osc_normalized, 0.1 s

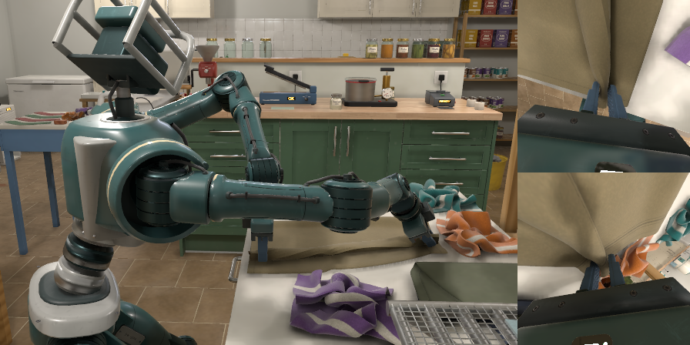R 714 -181 827, 68 8 -73, 40 79 46, 18. L 300 -91 830, 9 19 -98, -44 -87 -21, 17. Base. Camera -115 -994 1312, 39 88 -28, 91 -41 0

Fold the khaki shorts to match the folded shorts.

[-0.009, -0.020, 0.004, 0.000, 0.000, 0.000, 0.55, -0.010, -0.019, 0.006, 0.000, 0.000, 0.000, 0.54, 0.000, 0.000, 0.000]
